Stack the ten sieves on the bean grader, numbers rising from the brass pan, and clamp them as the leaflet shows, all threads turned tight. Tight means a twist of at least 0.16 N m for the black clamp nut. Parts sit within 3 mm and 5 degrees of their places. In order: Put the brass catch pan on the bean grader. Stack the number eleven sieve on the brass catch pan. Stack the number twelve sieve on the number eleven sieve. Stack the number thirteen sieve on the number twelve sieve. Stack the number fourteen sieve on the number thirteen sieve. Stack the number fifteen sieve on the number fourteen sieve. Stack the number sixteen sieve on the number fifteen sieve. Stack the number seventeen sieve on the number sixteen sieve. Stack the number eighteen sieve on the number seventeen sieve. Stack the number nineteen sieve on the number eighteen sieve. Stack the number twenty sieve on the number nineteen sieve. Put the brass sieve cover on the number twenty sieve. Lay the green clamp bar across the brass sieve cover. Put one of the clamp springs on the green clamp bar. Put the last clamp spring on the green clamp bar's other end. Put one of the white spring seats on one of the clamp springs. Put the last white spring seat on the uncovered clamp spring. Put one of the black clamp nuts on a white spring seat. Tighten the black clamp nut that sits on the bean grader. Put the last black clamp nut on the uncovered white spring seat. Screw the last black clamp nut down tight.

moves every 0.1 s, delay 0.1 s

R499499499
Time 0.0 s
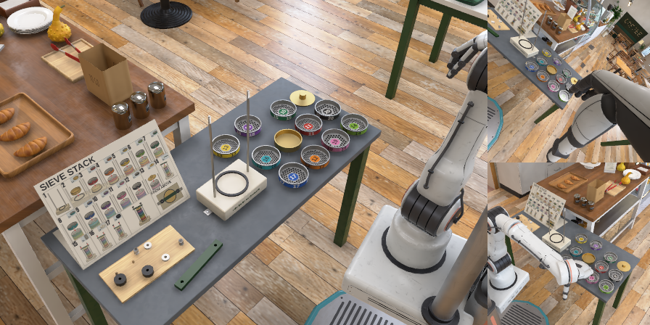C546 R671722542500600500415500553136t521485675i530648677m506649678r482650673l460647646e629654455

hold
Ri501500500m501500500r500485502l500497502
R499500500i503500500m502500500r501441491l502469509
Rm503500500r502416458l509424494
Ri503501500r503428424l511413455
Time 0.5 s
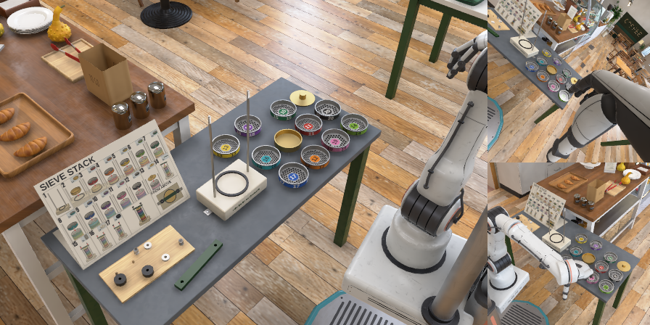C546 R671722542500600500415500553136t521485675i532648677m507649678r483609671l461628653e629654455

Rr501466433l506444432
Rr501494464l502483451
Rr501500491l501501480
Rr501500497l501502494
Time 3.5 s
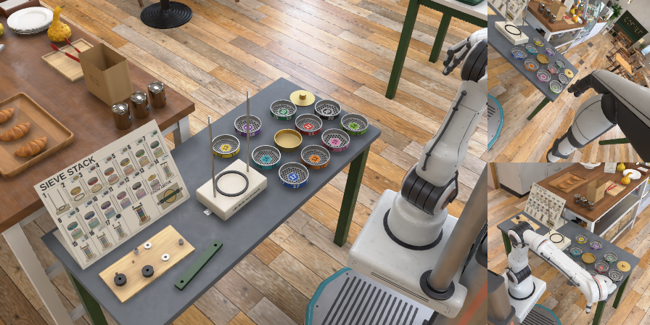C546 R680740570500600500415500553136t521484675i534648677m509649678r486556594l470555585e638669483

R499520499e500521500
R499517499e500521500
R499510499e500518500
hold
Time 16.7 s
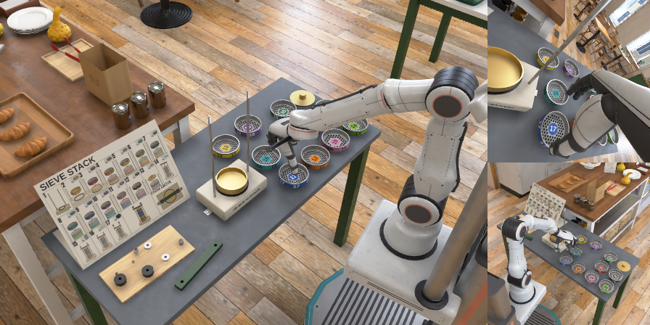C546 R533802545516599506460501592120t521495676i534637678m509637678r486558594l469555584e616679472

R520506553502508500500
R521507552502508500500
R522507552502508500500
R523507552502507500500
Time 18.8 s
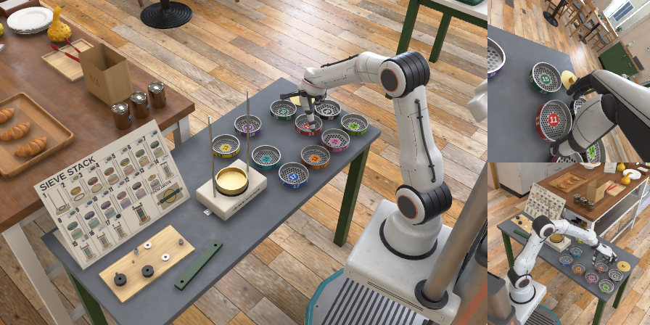C546 R560814612518598502492500600120t521495676i534637678m509637678r486558594l469555584e600690506

R501508498
R501515497t500507500i500494500m500494500
R500520498t500512500i500488500m500489500
R500520499t500513500i500488500m500488500
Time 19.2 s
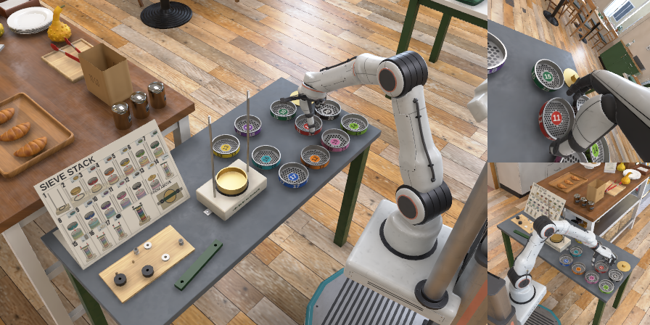C546 R560819611517598502492500600114t521499677i534634678m509634678r486558594l469555584e600691507

R500517499t500501500i500499500m500499500
R501510499t500505501i499499501m500499500r500500498l501500499
Rt501512501i499496501m500496500r500500496l501501496
R501500499t501517500i499492500m500492499r500500496
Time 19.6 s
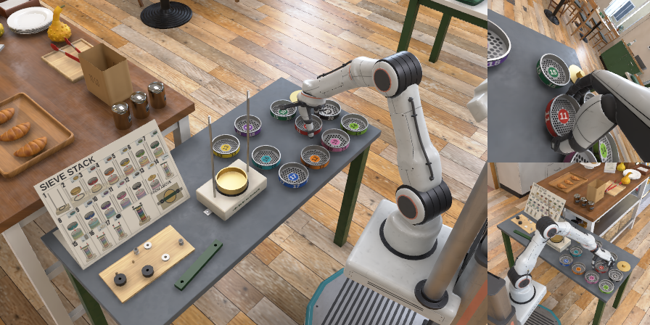C546 R560825611518598501492500600102t521505677i534628678m509628678r486558593l470555584e598693510

Rr500500496l501501496
R500499499i500492500m500492499r500500496l501501497
Rr500500496l501501497
Rt500514500r500501496l500501497
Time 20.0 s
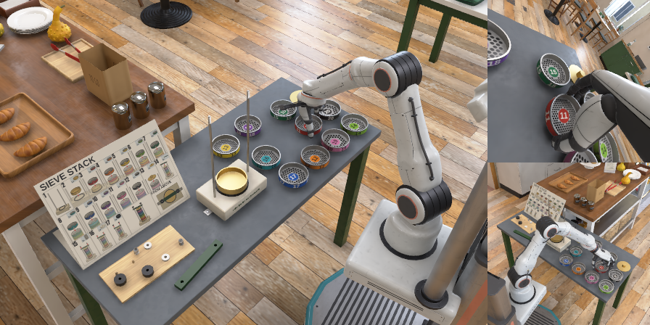C546 R560825611517598501492500600099t521507677i534627678m509627678r486557588l470557579e598693510

Rr500501496l500501497
hold
R500495499r499501496l500501497
R500487498
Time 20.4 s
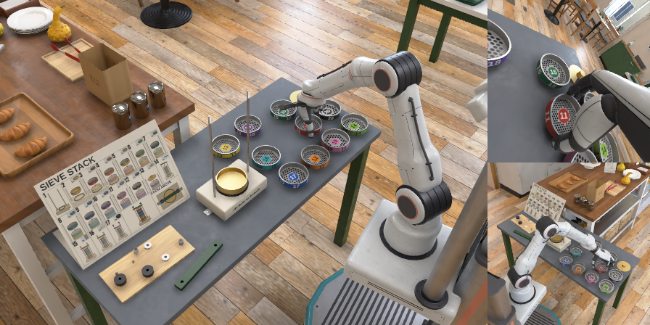C546 R560825611518598501492500600099t521507677i534627678m509627678r486558584l470558575e598693510

R498480493500499500500
R494476485500498500500r500502498l500501498
R489478474500497500500
R484481464500496500500
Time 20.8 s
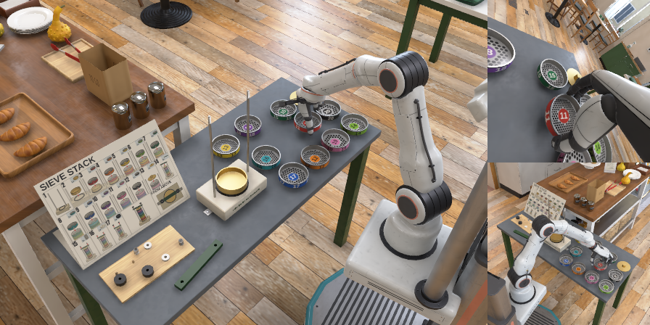C546 R558817607517598502490499599099t521507677i534627678m509627678r486560580l469559573e600690505

R480486456499495500500
R479488453499494500500
R479490452499494500500
R478491451499494500500
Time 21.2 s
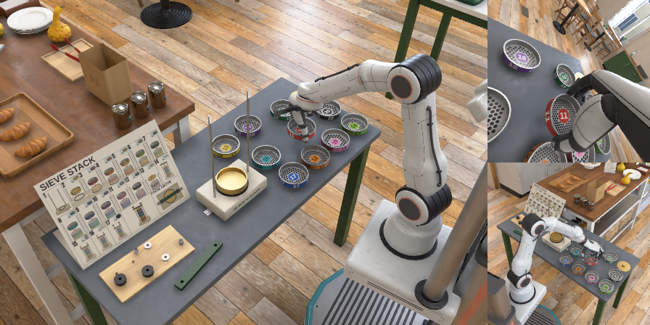C546 R549811588517598504482499598099t521507677i534627678m509627678r486560580l469560572e603684493

R478493451498493500500
R478493450498493500500
R479492450498493500500
R480492450498492500500
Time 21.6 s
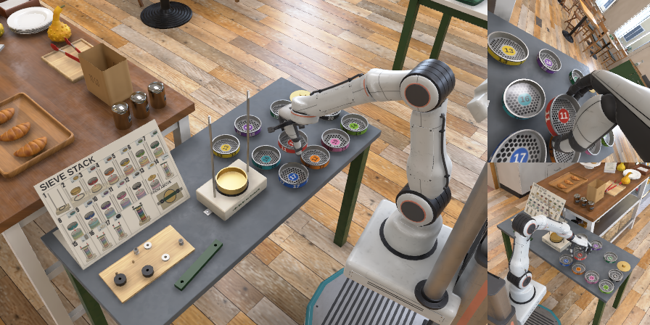C546 R540808567517598506472499596099t521507677i534627678m509627678r486560580l469560572e607681482

R482493450498492500500
R484494449498492500500
R484493449498492500500
R484493449498491500500
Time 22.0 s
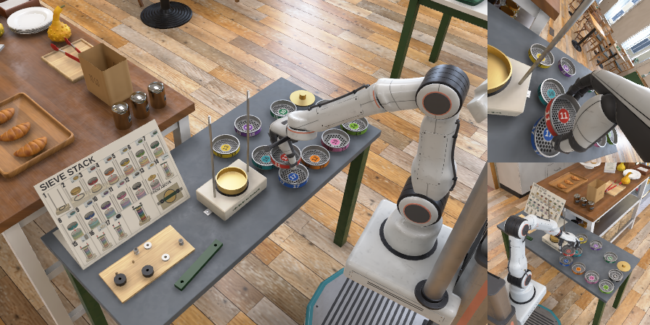C546 R533805545516598508461499592099t521507677i534627678m509627678r486560580l469560572e613679473

R482493450498491500500
R479493453498491500500
R477493460498491500500
R473493466498491500500
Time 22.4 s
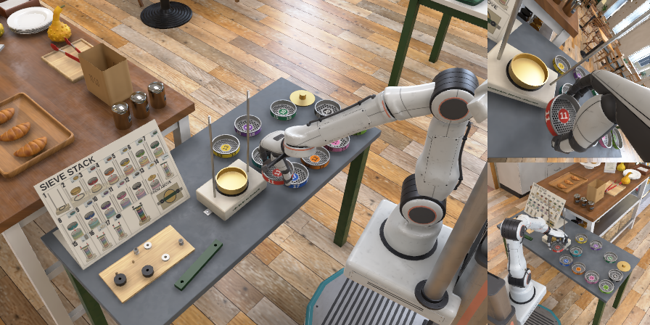C546 R524801525515598511449498586099t521507677i534627678m509627678r486560580l469560572e618678469

R468492472498491500500
R465492479498492500500
R462493486498491500500
R461495496499491500500
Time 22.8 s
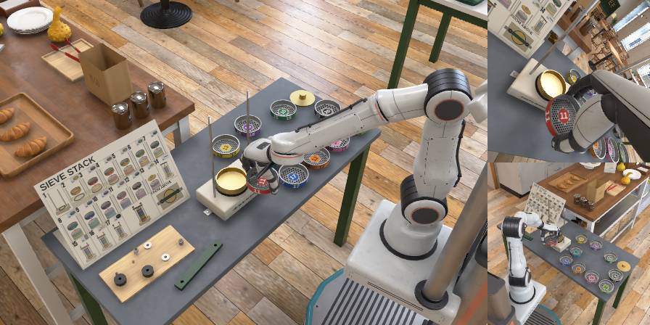C546 R511798513514598512438499579099t521507677i534627678m509627678r486560580l469560572e614679469

R462497506499492501500
R467500514499493501500
R472502521499494501500
R477504524500495502500
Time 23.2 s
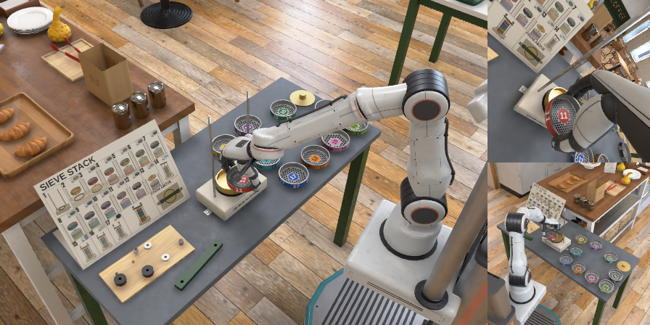C546 R495798516514598513430501571099t521507677i534627678m509627678r486560580l469560572e603681471

R483506522500497502500
R488507518500498502500
R492505513
hold
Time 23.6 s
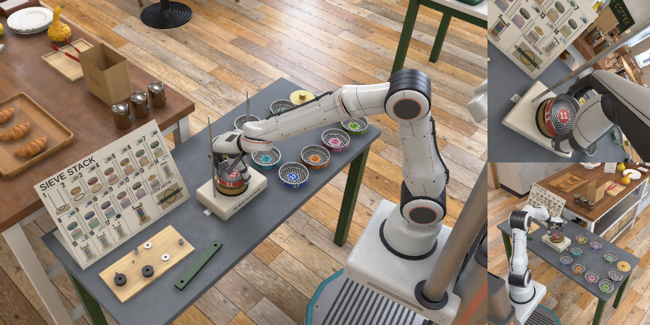C546 R488801524513598512427501568099t521507677i534627678m509627678r486560580l469560572e595683475

hold
hold
hold
hold
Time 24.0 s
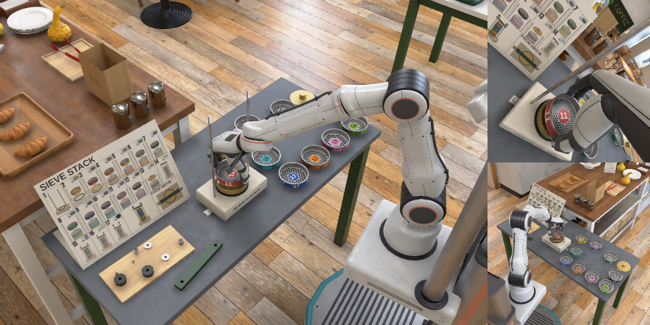C546 R487802525512598513427500568099t521507677i534627678m509627678r486560580l469560572e594684476

R501499501
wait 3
R501502501
R500505501
R501507501
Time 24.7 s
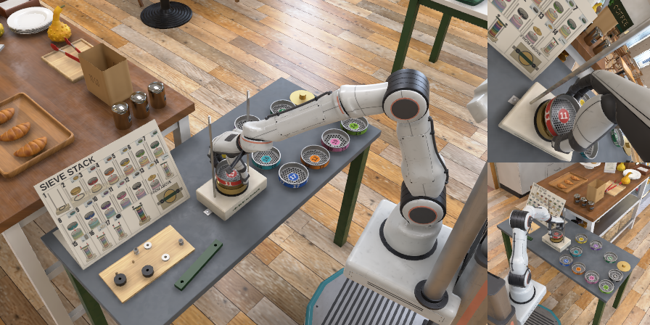C546 R487802525512598513427500568099t521507677i534627678m509627678r486560580l469560572e593684476

R501506501
R501505500
R501504500
hold
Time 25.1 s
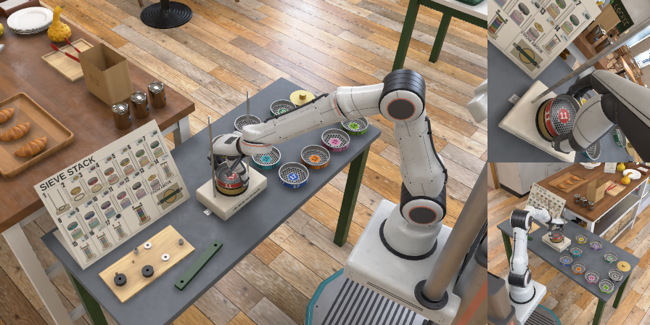C546 R487805526512599513427500568099t521507677i534627678m509627678r486560580l469560572e592684476

hold
hold
R501499500500499500500t500507500i499496500m500496500
Rt500501500i500499500m500499500
Rt500499500i500501500m500501500
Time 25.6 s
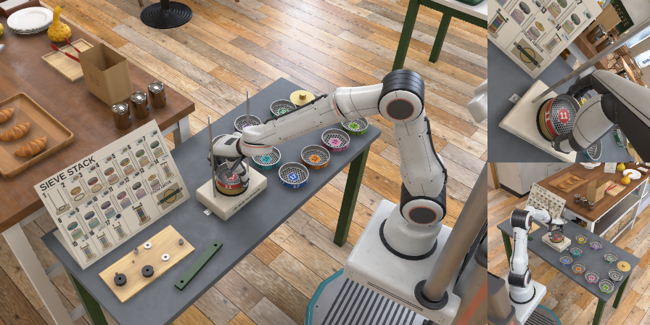C546 R487806526512598513426500567099t521507677i534627678m509627678r486560580l469560572e591685476

R501497500500501500500t500499500i500502500m500502500
R502490499t500498500i500503500m500503500
R503481497500499500500t500498500i500503500m500503500
R507474493500496500500t500491500i500508500m500508500r500499502l501498504
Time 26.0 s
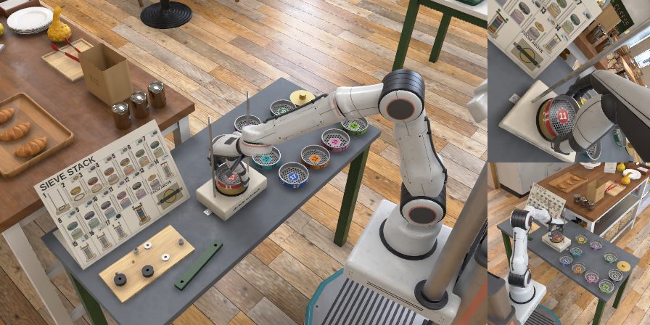C546 R487805525512598513427500568104t521505677i534629678m509630678r486560580l469560572e592684476

R512472489500493500500i500507500r500497509l500498504
R517473485500491500500m500505500l501497509
R520474482500489500500i500501500m500501500r500499505l500499505
R523476482499488499500r500500503
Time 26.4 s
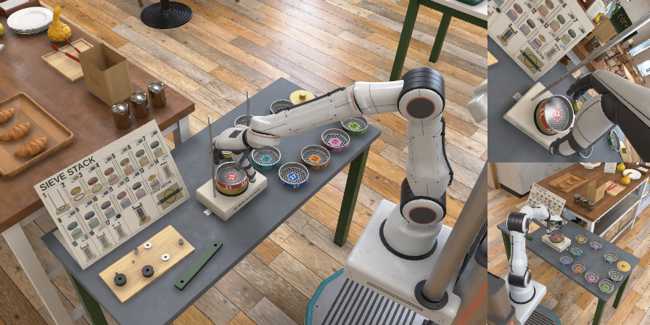C546 R491793521510598515420499561120t521496676i534637678m509637678r486558587l469557577e603681473

R525477483499487499500r500500503l500500502
R529479486499487499500r500499504
R531483491499488500500r500500503l501500502
R533488499499490500500r500500503l501500502
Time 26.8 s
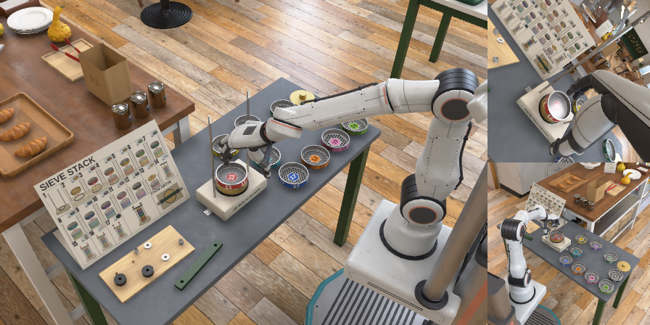C546 R502783514507598517410499544120t521496676i534637678m509637678r486557591l469556581e621678468

R534492506499492499500
R534496513498493499500l500499502
R532499517499494499500
R530500521499496499500
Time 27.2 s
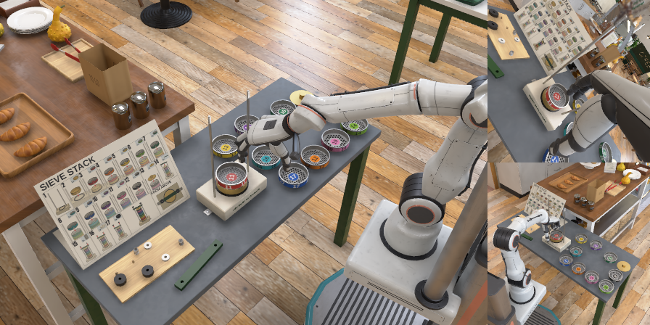C546 R516780516505598517405499532120t521496676i534637678m509637678r486557594l470556584e635679462

R527500523499497499500
R523501524500497499500
R521502524500497499500
R521504526500497499500
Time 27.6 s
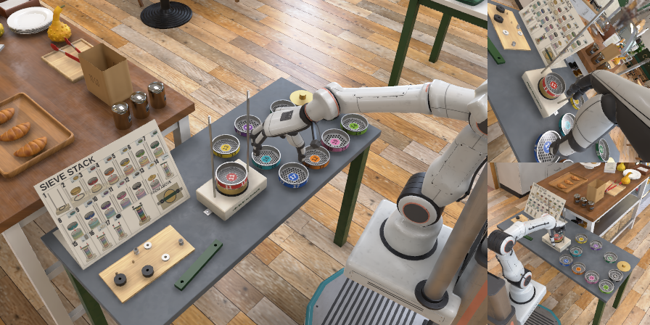C546 R527780526504599517404499526120t521496676i534637678m509637678r486557594l469556584e639680457

R521507530501497499500
R521511531501497499500
R521514532500496499500
R522518532500495500500
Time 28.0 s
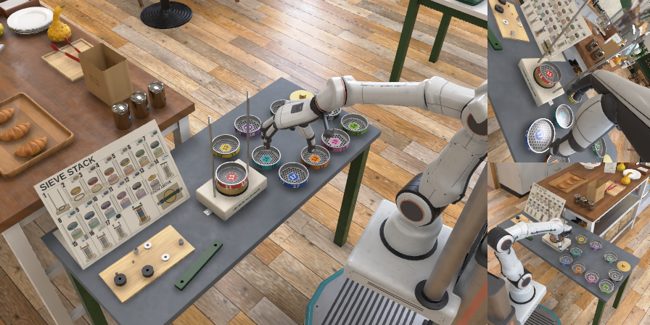C546 R536783538503599517402500522120t521496676i534637678m509637678r486557594l469556584e634680456

R523521532501495500500
R524524531501495499500
R526526531501494499500
R530528530501492499500
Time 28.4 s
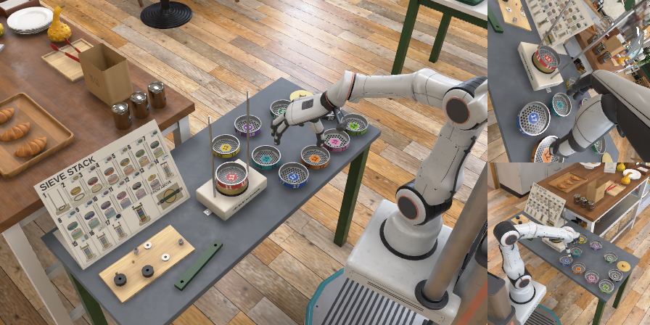C546 R545792552502599517401500514120t521496676i534637678m509637678r486557594l469556584e625678464

R532530527501491500500
R531532522501491500500
R526530517501492499500
R517526510501495499500
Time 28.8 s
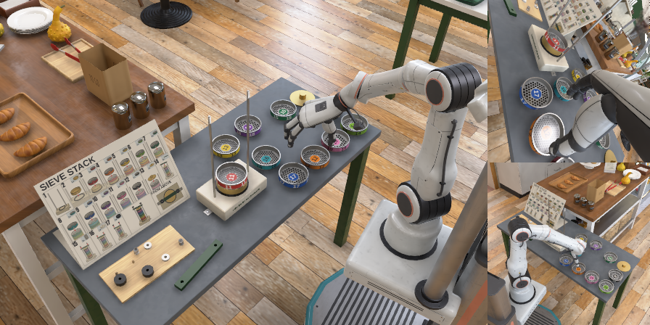C546 R557803563499599517400499503120t521496676i534637678m509637678r486557594l469556584e619679479

R508520504501498499500
R503510500
R501502499
hold
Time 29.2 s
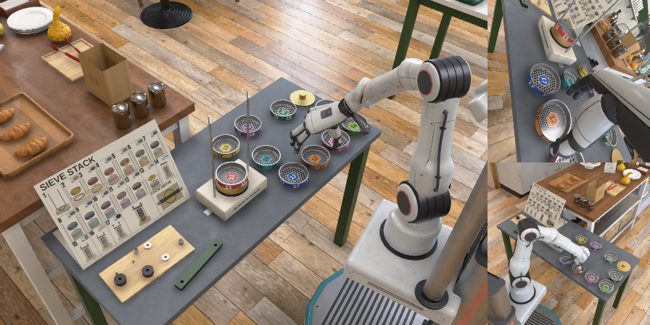C546 R563814567499599517400499496120t521496676i534637678m509637678r486557594l469556584e618681488

hold
hold
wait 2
R499500499
hold
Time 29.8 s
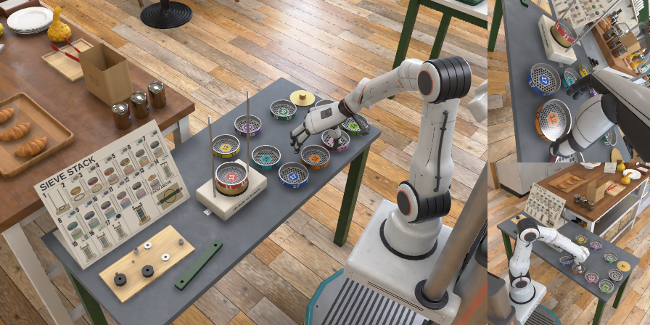C546 R563814566499598518400500496120t521496676i534637678m509637678r486557594l469556584e618681487

hold
hold
R502506500
R503512500t500503500i500497500m500497500
R502519500t500509500i500492500m500491500
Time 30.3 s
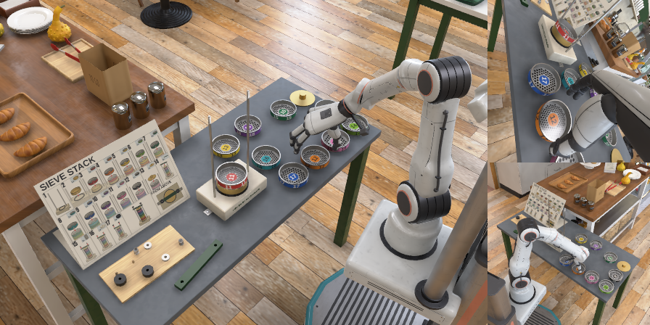C546 R563815566499598518400500496120t521496676i534637678m509637678r486557594l469556584e617681488

R501522500t500512500i500488500m500488500
R501520500t500512500i500488500m500488500
R501514499t500502500i500499500m500499500l501500500
R501507499t500506501i499499500m500498500r500500498l501500498
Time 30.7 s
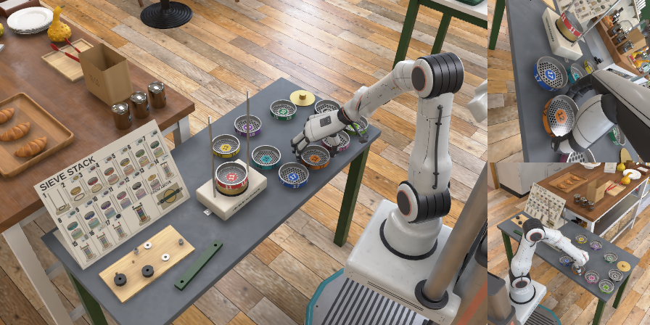C546 R563823566499599517400500496100t521505676i534627678m509627678r486557594l469556584e616683494

Rt501513501i499497501m500496500r500500496l501501496
Rt501515501i499494501m500493500
Rr500500496l501501496
Rt500514500i499492500m500491499r500500496l501501497
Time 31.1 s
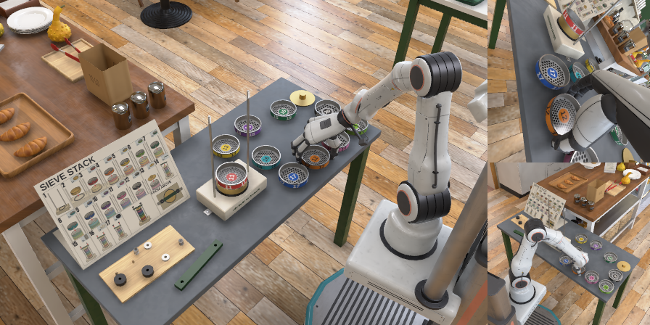C546 R564825566499598518400500496099t522507677i534627679m509628678r486557591l470556581e615683496

Rr500500496l501501497
Rr499501496l500501497
R500500500r499501496l500500497
Rr499501496l500501497
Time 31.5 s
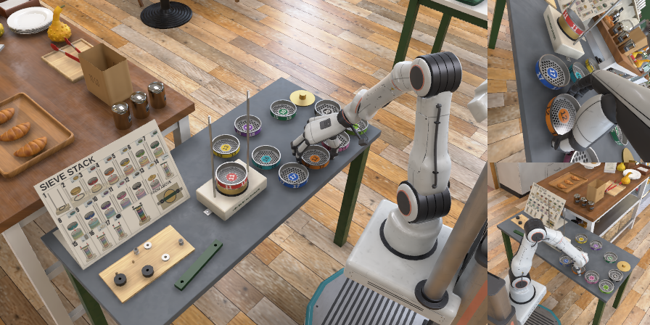C546 R564825566499598518400500496098t521507677i534627678m509627678r486557586l470558577e615683496

hold
R500495500t500515500i500494500r500501497l500501497
R499486500
R495475498500502500500r500502498l500501498
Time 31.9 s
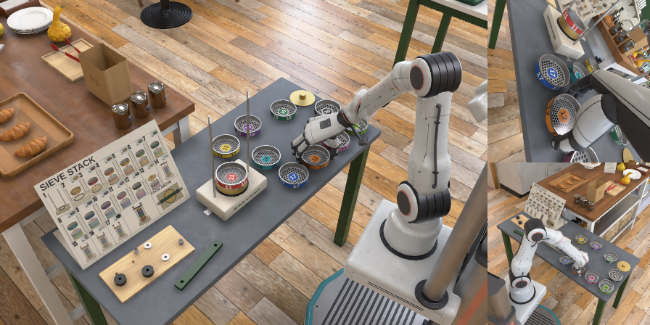C546 R564825566500598518400500496098t521507677i534626678m509627678r486558582l470559574e616683495

R489465495500504500500
R481459491500506500500
R474457487499508500500r499502499
R471460483499509500500
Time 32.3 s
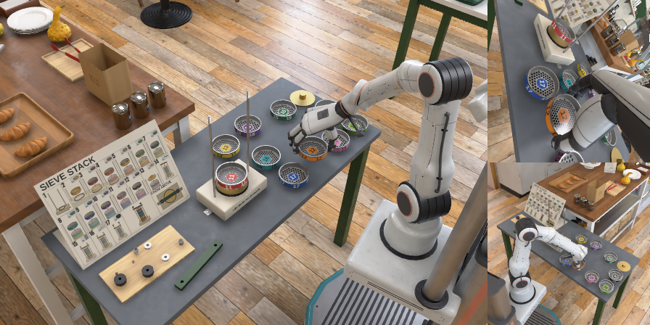C546 R559811565500598518400500502098t521507677i534626678m509627678r486560580l469560572e618680483

R471462480500509500500
R474467477500508501500
R476470473500507501500
R478475470499506501500
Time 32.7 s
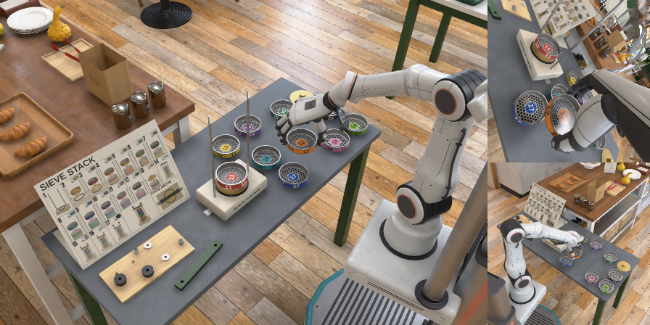C546 R547795556503598518401500515098t521507677i534626678m509627678r485561580l469560572e623678468

R479477469499505501500
R481481469499504501500
R481484468499504500500
R481488469499504500500
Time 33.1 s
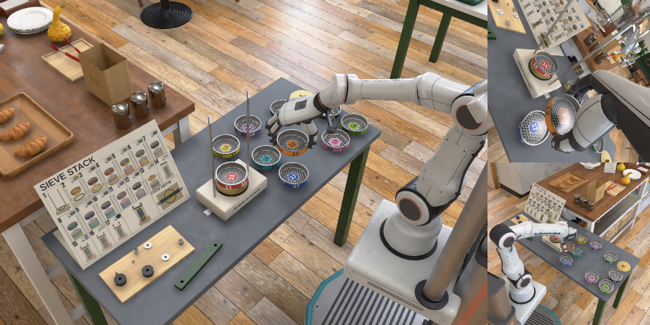C546 R537785543504598518403500523098t521507677i534626678m509627678r485561580l469560572e631679458

R481490470499504501500
R481493472499503501500
R481495476499503500500
R481497478500503500500
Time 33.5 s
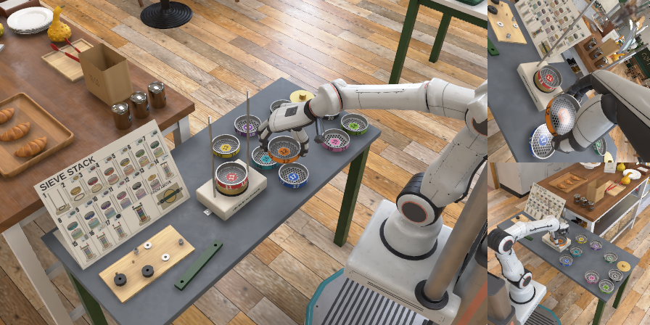C546 R529781530505598517404500528098t521507677i534626678m509627678r485561580l469560572e637680457

R480498478500503501500
R478499478499504501500
R474500478499505501500
R471503481499506501500
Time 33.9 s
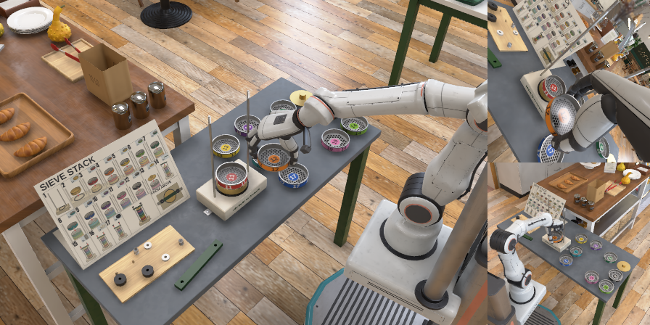C546 R520780520506598517406500533098t521507677i534626678m509627678r485561580l469560572e637680461

R469505485499507501500
R468508491500508500500
R467511498500510501500
R468514507500512501500
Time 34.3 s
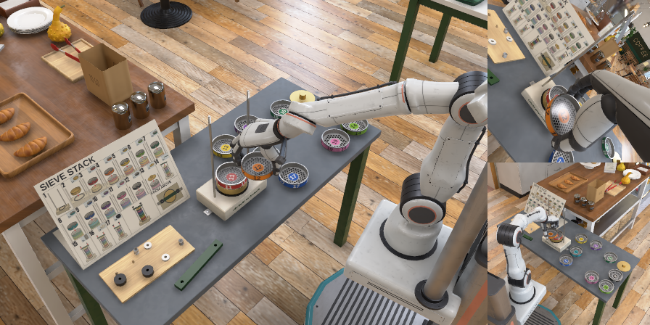C546 R507783513508598516410500543098t521507677i534626678m509627678r485561580l469560572e626678467

R470515515500513501500
R473517520500513501500
R477517522500512501500
R482515521501509501500
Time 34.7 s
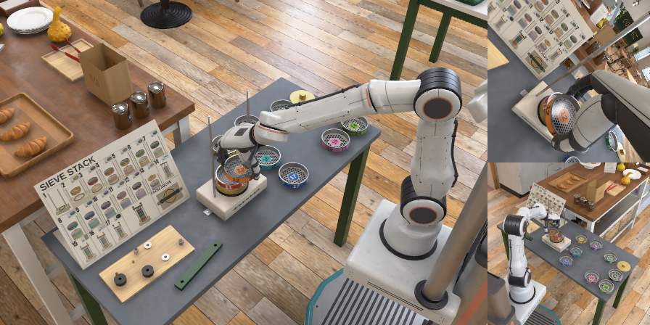C546 R494790518511598513420501560098t521507677i534626678m509627678r485561580l469560572e607680472

R488512517501506501500
R494507510
R499503505
hold
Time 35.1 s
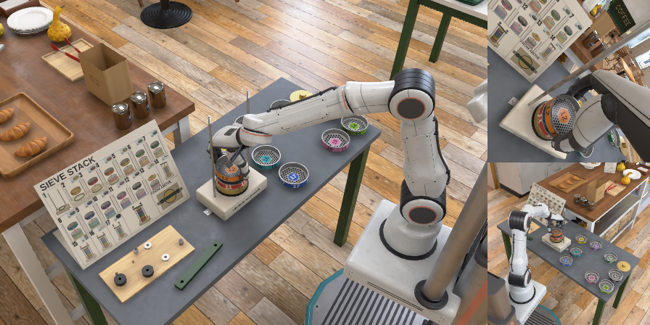C546 R487796525512598512426501567098t521507677i534626678m509627678r485561580l469560572e596683475

hold
R501498500
hold
R501499500501501500500
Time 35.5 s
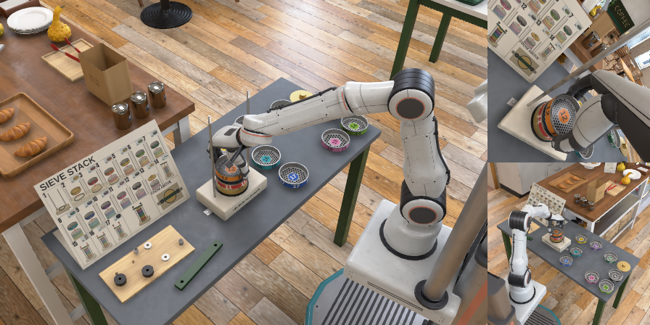C546 R487796525512599513426500567098t521507677i534626678m509627678r485561580l469560572e596683475

R502498501
hold
hold
hold
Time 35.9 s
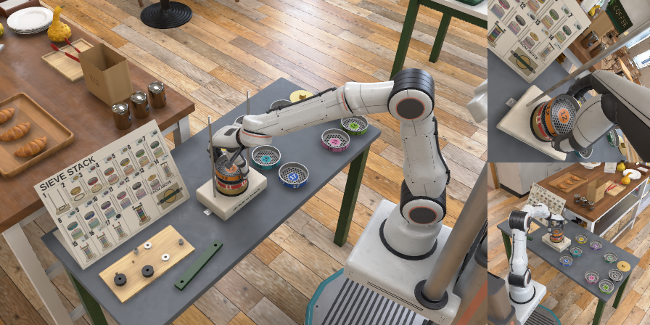C546 R487796525512598513427500568098t521507677i534626678m509627678r485561580l469560572e596683475

R501503501
R501507501
R501508501
R501506501
R502505500
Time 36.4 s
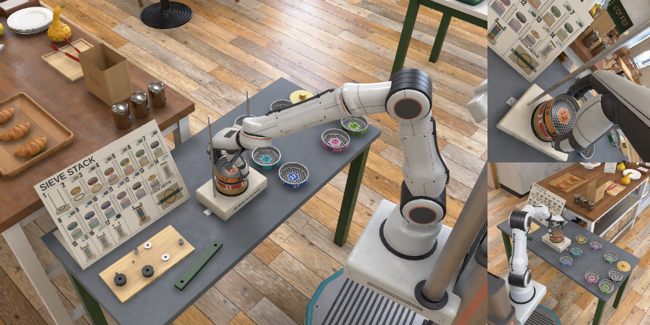C546 R487798526512598513426500568098t521507677i534626678m509627678r485561580l469560572e595683475

R502504500
R501502500
hold
hold
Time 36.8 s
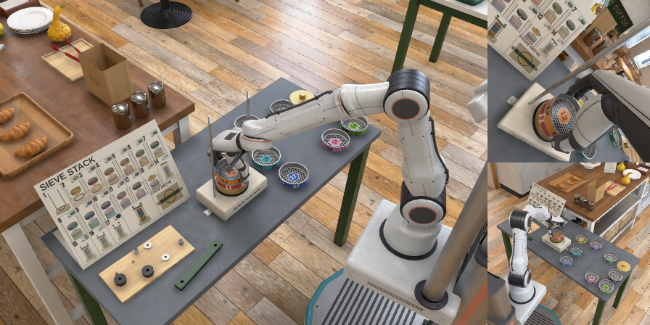C546 R487801526512598513427500568098t521507677i534626678m509627678r485561580l469560572e594683476

R501499500500499500500t500507500i500497500m500496500
Rt501500500i500499500m500499500
Rt500499500i500501500m500501500
R501497500500501500500t500499500i500502500m500502500
R501490501t500499500i500503500m500503500
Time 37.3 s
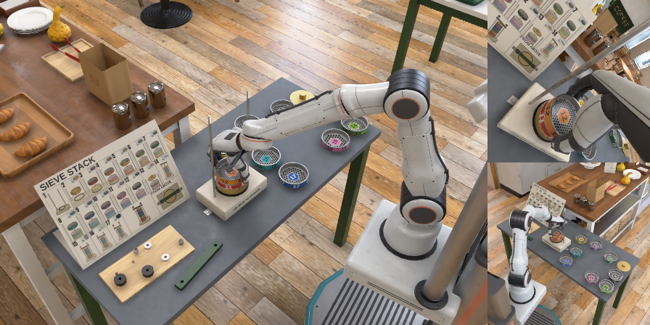C546 R487801526512598513426500567101t521505677i534627678m509627678r485561580l469560572e594683476

R499482502499499500500t500498500i500503500m500503500
R495475505499497500500t500491500i500508500m500508500r500497504l501498505
R490471509500495500500t500490500r501496505l500498504
R486469513500493500500t500494500r500497509l501497508
